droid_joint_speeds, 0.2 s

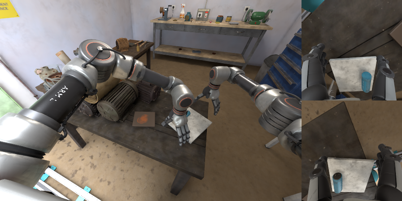R joints 83 15 -87 29 -95 85 -46, 745 -213 62, 0 -1 -100, -49 -87 1, 126, tips 0 -75 145, 23 74 147, 0 74 147, -23 74 147. L joints 103 4 -123 82 -70 61 111, 510 -29 61, -1 -1 -100, 73 68 -1, 126, tips 0 76 145, 23 -74 147, 0 -74 147, -23 -74 147. Torso joints 506. Base. Camera 132 18 594, 73 16 -66, 22 -98 0

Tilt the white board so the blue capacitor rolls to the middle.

[-0.13, 0.02, -0.03, 0.08, -0.02, -0.10, 0.03, 0.00, 0.000, 0.000, 0.000, 0.000, 0.000, 0.000, 0.000, 0.000, 0.000, 0.000, 0.000, 0.000, -0.16, -0.08, -0.07, -0.11, -0.09, -0.10, 0.01, 0.00, 0.000, 0.000, 0.000, 0.000, 0.000, 0.000, 0.000, 0.000, 0.000, 0.000, 0.000, 0.000, 0.000, 0.000, 0.000, 0.00]
